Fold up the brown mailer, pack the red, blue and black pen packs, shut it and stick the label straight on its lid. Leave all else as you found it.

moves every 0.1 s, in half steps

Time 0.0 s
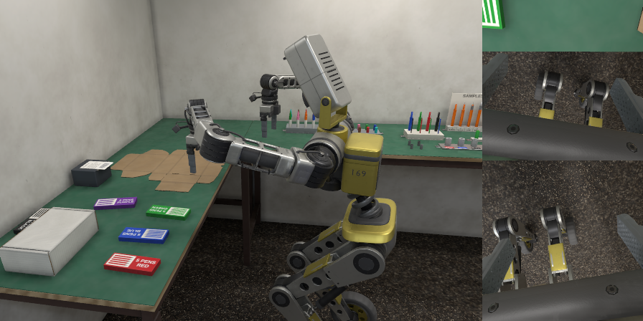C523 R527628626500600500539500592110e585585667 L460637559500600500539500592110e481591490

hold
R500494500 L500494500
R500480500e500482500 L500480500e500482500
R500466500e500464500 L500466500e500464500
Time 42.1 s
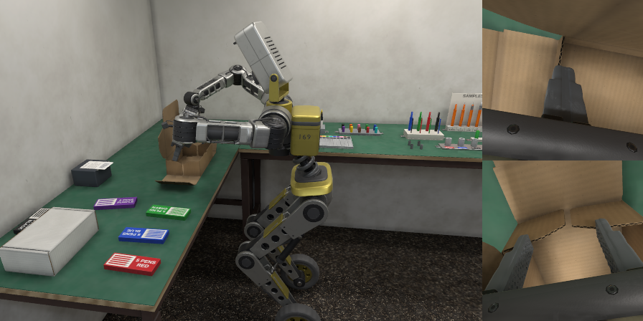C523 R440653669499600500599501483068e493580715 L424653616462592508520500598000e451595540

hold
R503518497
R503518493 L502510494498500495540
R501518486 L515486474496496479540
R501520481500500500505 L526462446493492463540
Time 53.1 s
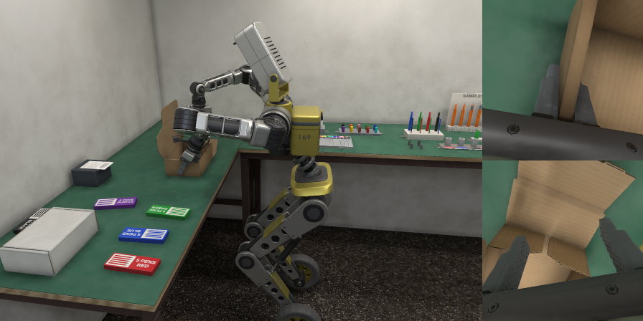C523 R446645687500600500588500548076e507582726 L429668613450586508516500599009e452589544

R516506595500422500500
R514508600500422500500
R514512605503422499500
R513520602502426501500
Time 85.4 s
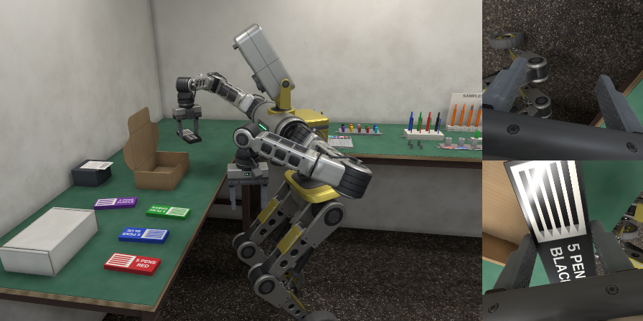C523 R441627621500600500589500546057e467583687 L498636480500600500400500499074e562604456

B519498422
B518499426
B517499429
B516499434
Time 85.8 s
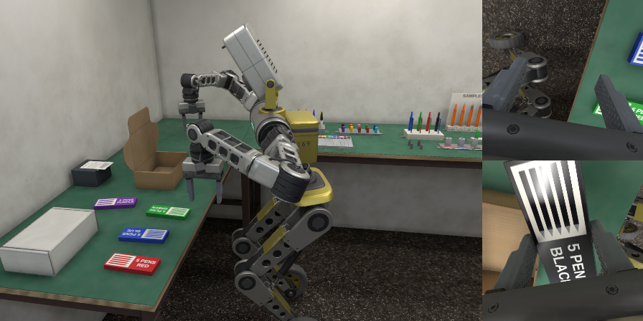C523 R444627642500600500597500524057e484583701 L467636493500600500403500522074e523604455

B515499439
B514500446
L501500498 B512500452
B510499460
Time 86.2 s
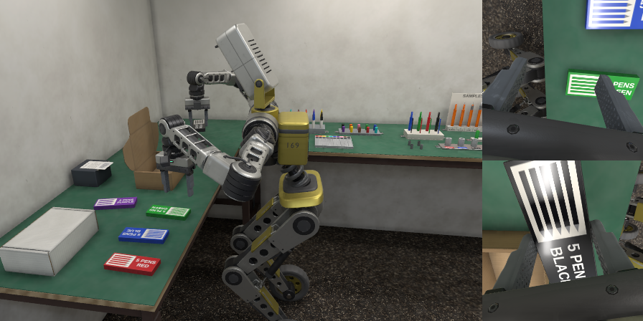C523 R448627657500600500600500508057e498583708 L446636506500600500408500539074e495604459

B508499467
B506500475
R499498497 L501500498 B504500484
B502500493
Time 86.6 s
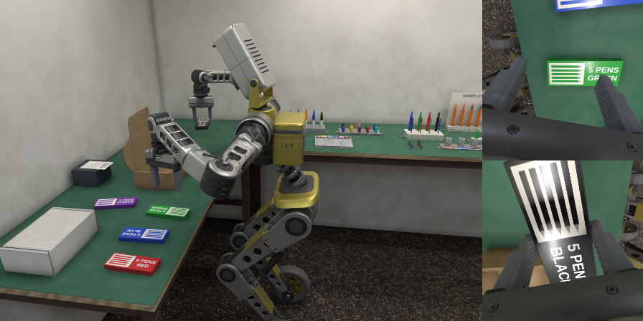C523 R452627664500600500600500500057e505583711 L437636513500600500411500546074e483604462

hold
hold
hold
hold
R500498500 L500498500
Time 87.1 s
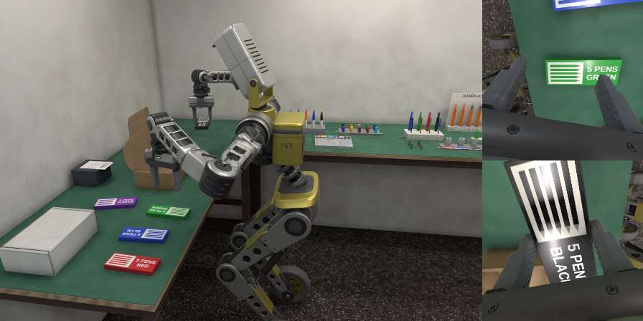C523 R452627664500600500600500499057e505583711 L437636513500600500411500546074e482604463

R500486500e500488500 L500488500e500488500
R500470500e500470500 L500470500e500470500
R500456500e500458500 L500456500e500458500
R500448500e500454500 L500450500e497454501
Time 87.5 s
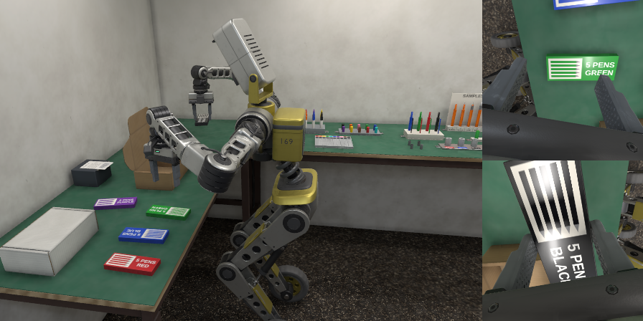C523 R452621664500600500600500499057e505578711 L437630513500600500411500546074e482599463

R500448500e501454498 L500450500e497454501
R500456500e500456500 L500456500e500458500
R500462500e500460500 L500464500e500460500
R500472500e499464502 L500474500e504464500
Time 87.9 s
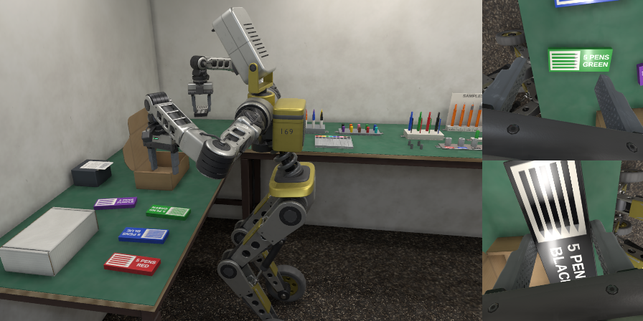C523 R452611664500600500600500499057e505568711 L437620513500600500411500546074e482589463

hold
hold
hold
hold
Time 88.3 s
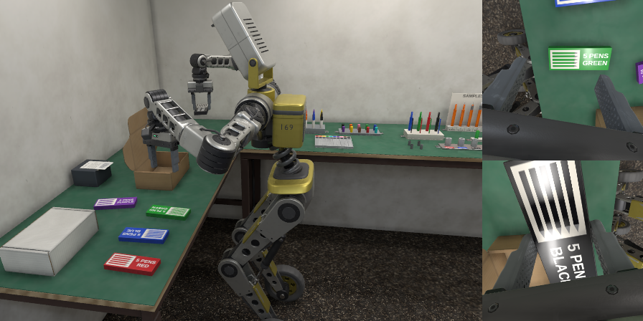C523 R452610664500600500600500499057e505566711 L437619513500600500411500546074e482587463

hold
R476520463500504500500 L488514465500466500500
R452544425500506500500 L477530433500432500500
R443552411500506500500 L473538416500420500500
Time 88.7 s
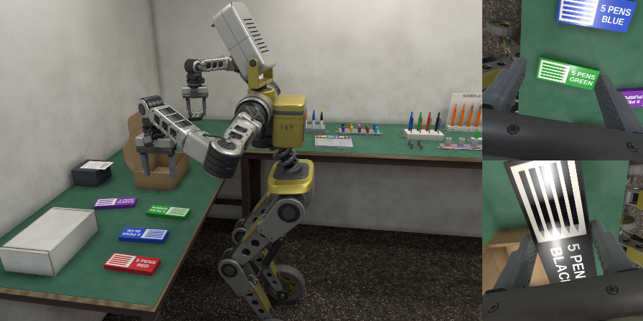C523 R445616654501600501600499497057e497565707 L433623504500600500401500515074e486590462

R444552413499508502500e415490444 L474536419500420500500
R444552413499508502500 L474534421500418500500
R443550411499508502500 L472536420500418500500
R443552411497508501500 L474538419498420499500
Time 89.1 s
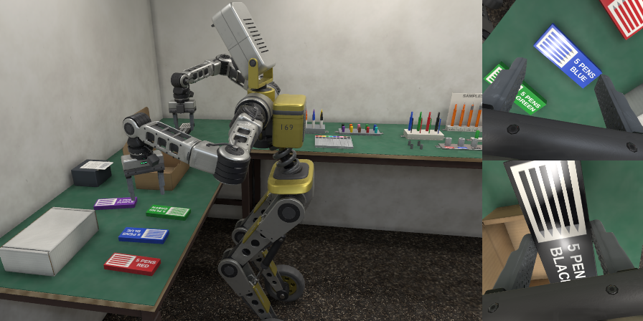C523 R432627635500600501600500491057e478564694 L427631487501600501411501455074e492594461

R444552413497508501500 L474536421497420501500e506508500
R444552413499508502500 L474536421499420502500e502508501
R444554413499506502500 L474538421499422502500e496500500
R451566422499506502500 L475550423500424500500e491494501
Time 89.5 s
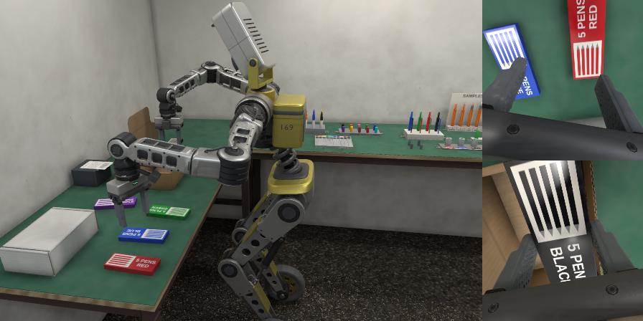C523 R420640616500600500599500486057e462570676 L421640469500600501453501412074e492595461

R460580439500506500500 L477564433500430500500e488496502
R474596462 L487568458497458501500
R487604484499502502500 L493560486497486501500
R495590496 L498534499
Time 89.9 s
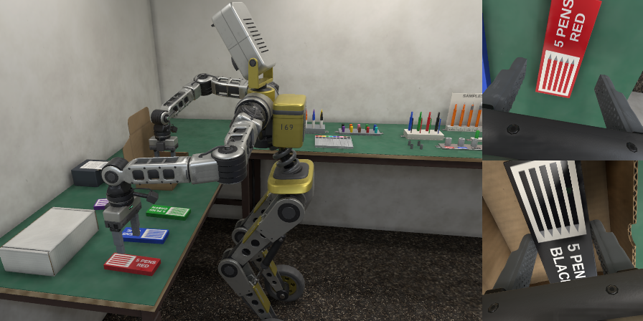C523 R416661609500600500599500483057e455581665 L419653461501600500478500402074e490594461

R498566499 L499510502
R500542500
R499524502
R499510502
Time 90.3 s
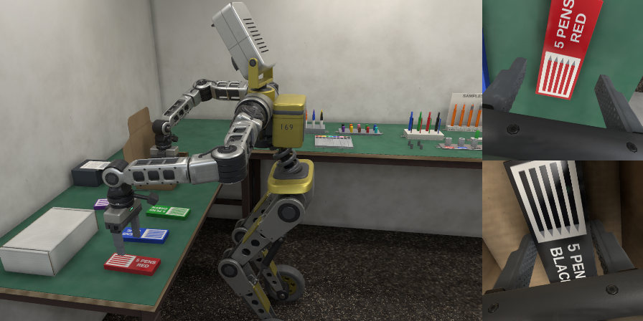C523 R415669609500600500599500483057e455587664 L419653462500600500477500403074e490594461

hold
hold
R500500500
hold
hold
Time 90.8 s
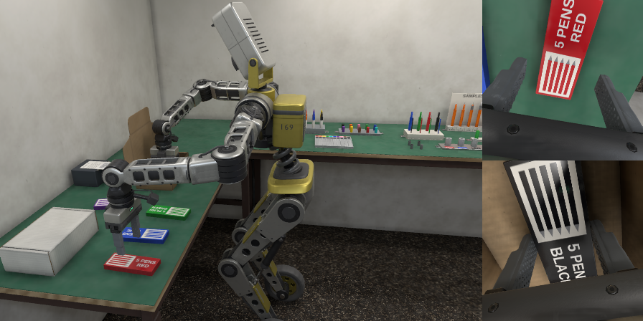C523 R415669609500600500599500483057e455587664 L419653462500600500477500403074e490594461

hold
R500500500500500500515 L501526498
R500492500500500500517 L499550497
R500446500 L499560497
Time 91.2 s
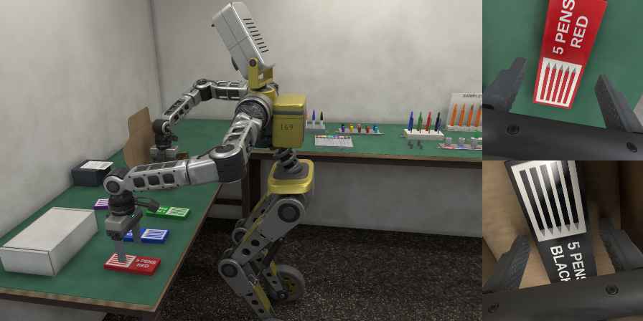C523 R415667609500600500599500483074e455587664 L418660461500600500477500403074e490593461

R501396503 L499556497
R511378515500498500500 L501546498
R523386533501496498500 L498532499
R542414562501494498500 L498516499
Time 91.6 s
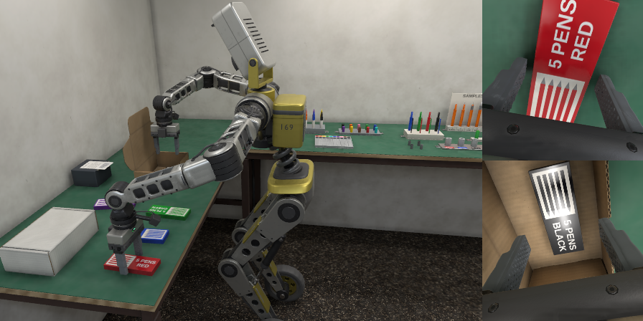C523 R419642614500600500599500485074e458574671 L418669461501600500477500403074e487592462

R559440588500492500500 L500506500499500502480
R569456603500490500500e571472604
R572462606501490498500e581478599
R572466604501490498500e590486592
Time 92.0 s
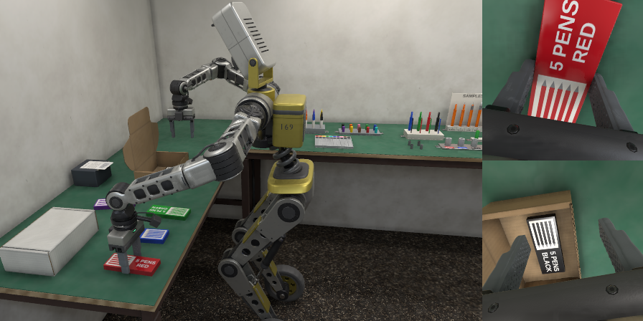C523 R434632636499600500600501492074e474567692 L418670461500600500477500403057e487592462

R572466604501490498500
R572464604501492498500 L500500500
R572464606501492498500
R572464606501490498500
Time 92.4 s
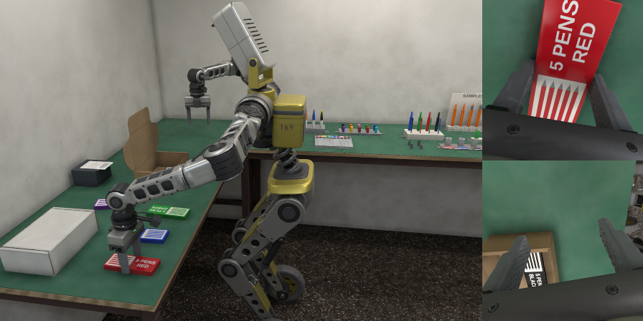C523 R450624658499600500600501499074e497569709 L418670461500600500477500403057e487592462

R570466601501490498500
R558472581501492496500
R541480559501494496500
R520490532
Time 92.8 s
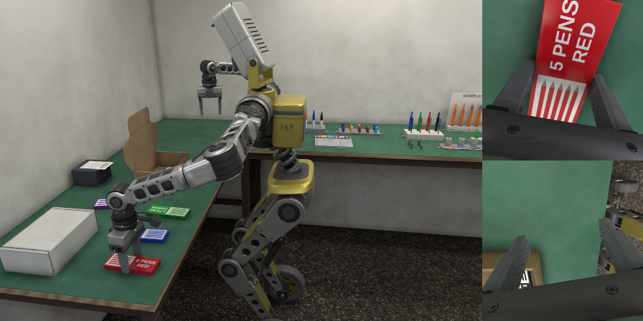C523 R461618674500600500600500504074e518575716 L418670461500600500477500403057e487592462

R506498511
hold
R500502500500500500500
R500502500
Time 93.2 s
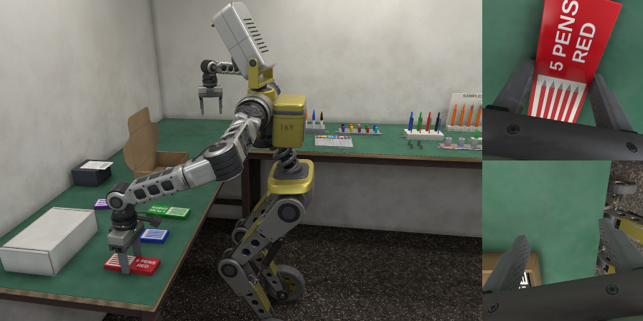C523 R462618674500600500600500505074e519576716 L418670461500600500477500403057e487592462

L500492500
L500446500
L499398504
L499380519501506498500
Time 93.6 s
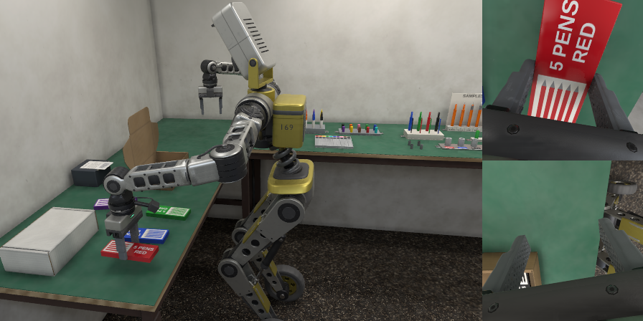C523 R462618674500600500600500505074e519576716 L418655462499600500477500403057e490593461

L500390539501516498500
L497428577500528500500
L495468610500538500500
L493490624501544498500
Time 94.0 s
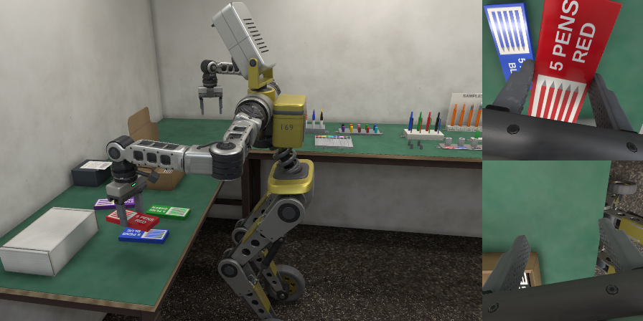C523 R462618674500600500600500505074e519576716 L418642480500600499455499411057e488591461

L495498627501546498500
L496502630503546499500
L496502630502546501500
L496500630502542501500
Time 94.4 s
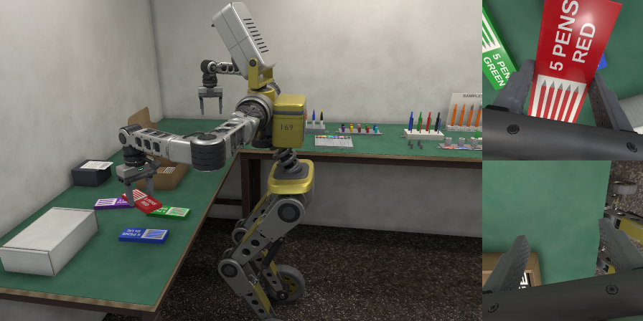C523 R462618674500600500600500505074e519576716 L417642508500600499427499431057e477587464

L496500630500538500500e418462538
L494502629501536498500
L495500627502534501500
L496500630502532501500
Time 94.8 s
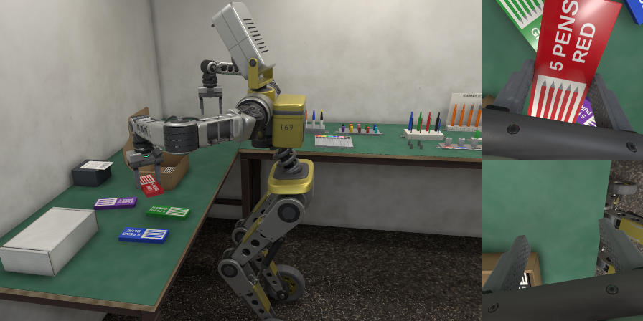C523 R462618674500600500600500505074e519576716 L417643536500600499412499453057e459579475

L494500629502532501500
L494502629503534499500
L494500629503534499500e425482597
L494500629502532501500e432484604
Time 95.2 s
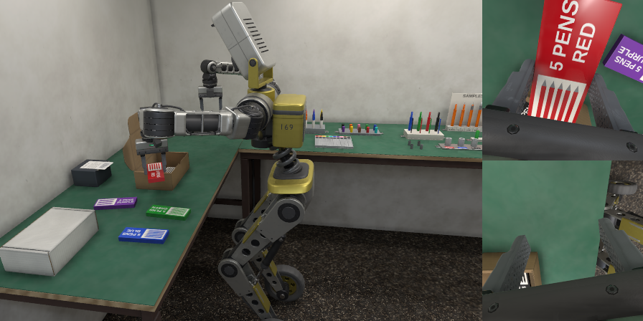C523 R462618674500600500600500505074e519576716 L416642563500600500403500476057e441575494

L494500629502532501500e442488613
L494500629500532500500
L494500629502532501500
L494506629502534501500
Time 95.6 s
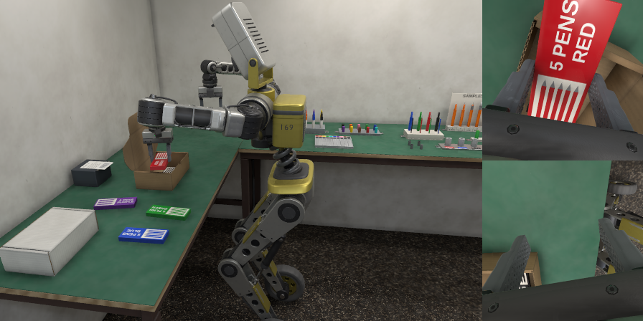C523 R462618674500600500600500505074e519576716 L416643591500600500400500501057e431574519

L494516623502532501500
L497552594502524501500
L496586559502514501500
L496590526502506501500
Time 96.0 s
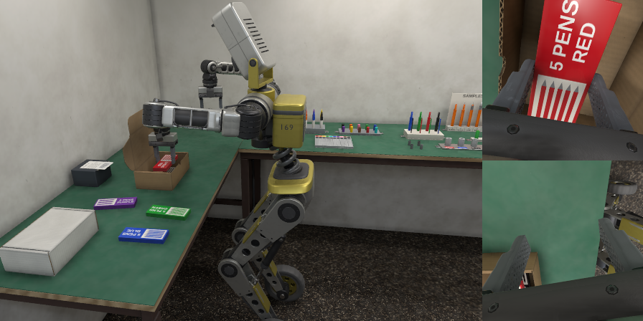C523 R462618674500600500600500505074e519576716 L416656609500600500401500516057e428582540

L496570509
L497546501
L499528497
L499512497
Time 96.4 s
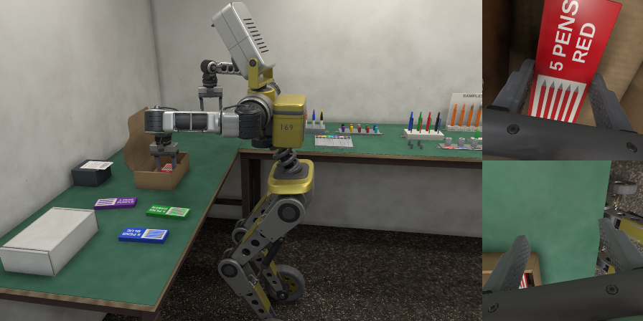C523 R462618674500600500600500505074e519576716 L415665609500600500401500517057e428588542

hold
hold
L500500500500500500515
hold
hold
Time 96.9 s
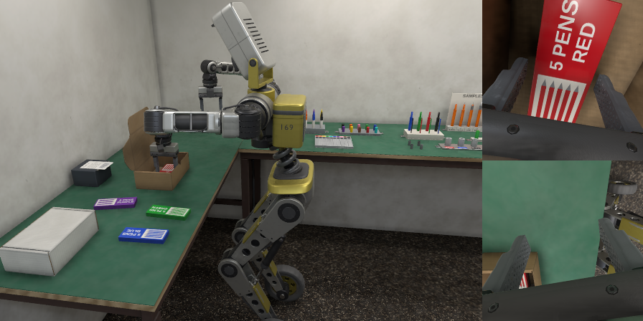C523 R462618674500600500600500505074e519576716 L415665609500600500401500517072e428588542

hold
L500472500
L500424500e501450496
L500396485500498500500e503436475
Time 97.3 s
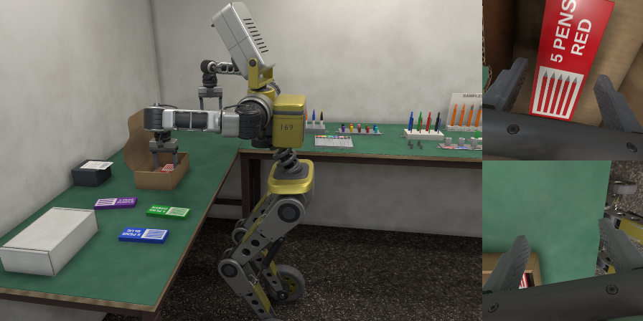C523 R462618674500600500600500505074e519576716 L415657609500600500401500516072e428583541

L503400456500492500503
L503432423500484500500
L504468398498476499500
L505492384499472497500
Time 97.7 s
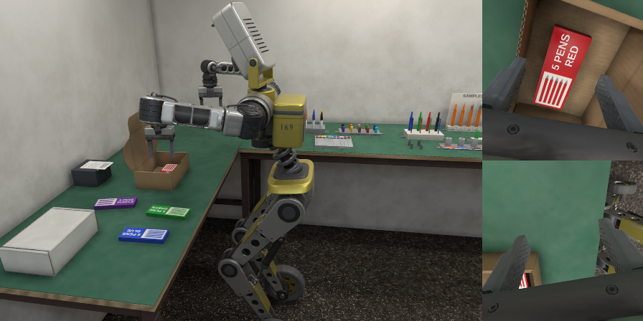C523 R462618674500600500600500505074e519576716 L416642594499600500400499505075e430574525

L506500377501472498500
L506502377500466500500
L506502377498458499500e548500396
L505502379498450499500e556502402
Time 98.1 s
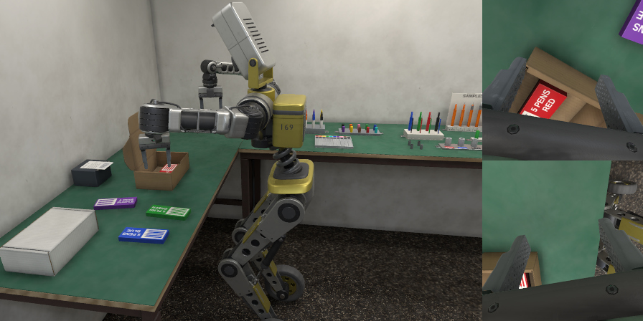C523 R462618674500600500600500505074e519576716 L416642568500600501402500479075e438574500

L505502379498442499500e566506404
L506502377498440499500
L506500377498440499500
L505502379498440499500
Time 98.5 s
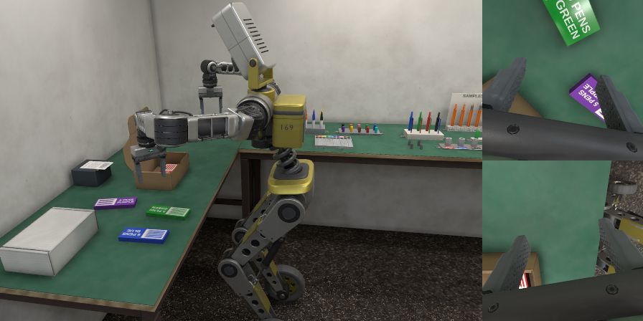C523 R462618674500600500600500505074e519576716 L417642541500600500421500439075e454577479

L505502379498438499500
L504500377498438499500
L504500377500440500500
L504510383500442500500
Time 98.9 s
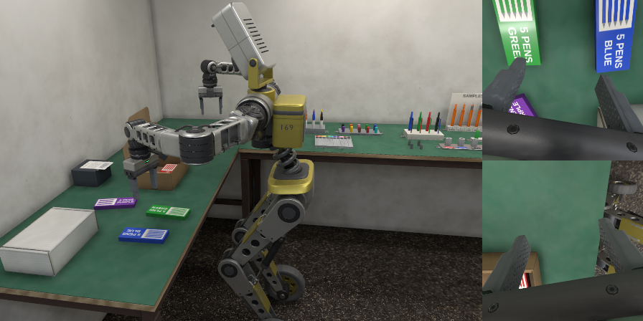C523 R462618674500600500600500505074e519576716 L418642514500600501457501410075e472585466

L505528390498444499500
L503544417498458499500
L500554461
L499544491498496499500
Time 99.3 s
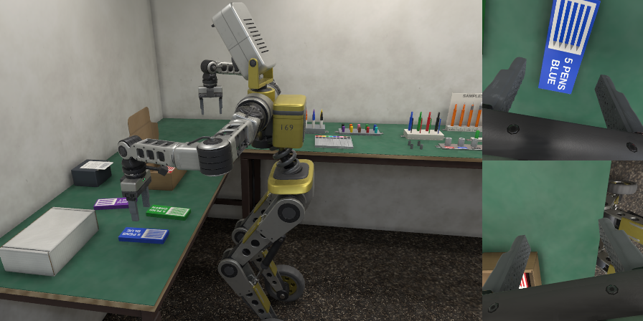C523 R462618674500600500600500505074e519576716 L418651497500600501485501401075e481589463

L499522502
hold
L500500500
hold
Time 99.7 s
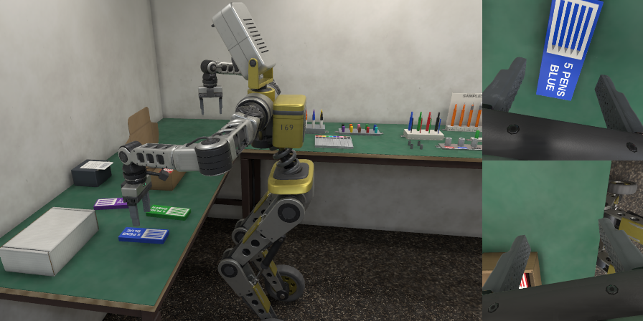C523 R462618674500600500600500505074e519576716 L418654497500600500485500401075e481589463

L500512500
L499536497
L497554497
L497560497
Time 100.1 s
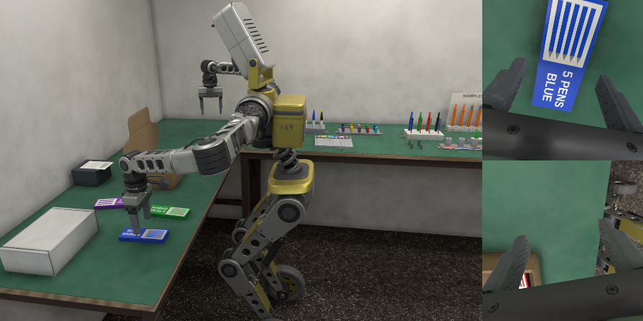C523 R462618674500600500600500505074e519576716 L418662497501600500485500401075e479589463

L499552497
L499538497
L500524500
L500512500
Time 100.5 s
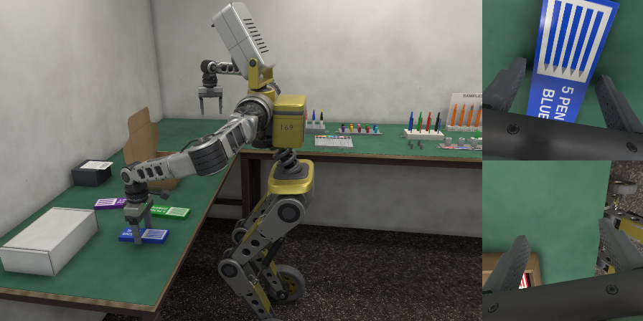C523 R462618674500600500600500505074e519576716 L418670497501600500485500401075e477590464

hold
hold
L500500500500500500479
hold
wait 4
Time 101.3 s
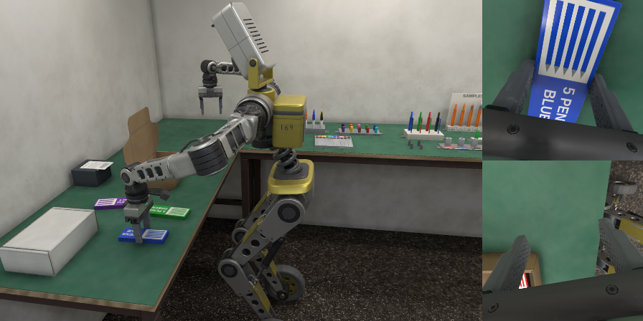C523 R462618674500600500600500505074e519576716 L418670497500600500485500401057e477590464

hold
hold
L500450500500500500497
L499400502500500500497
L499382513499506502497
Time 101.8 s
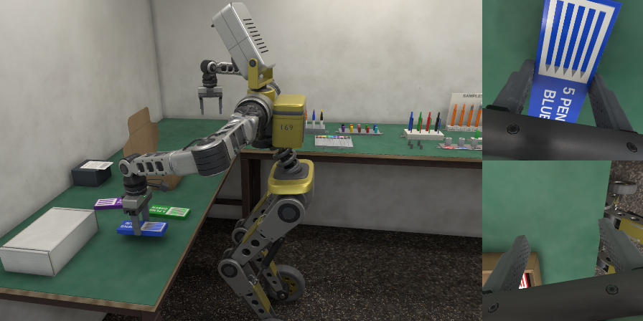C523 R462618674500600500600500505074e519576716 L418659497500600500485500401057e480589463

L500392528500514500497
L496424563500532500497
L496460597500548500497e445474523
L495486614500556500497
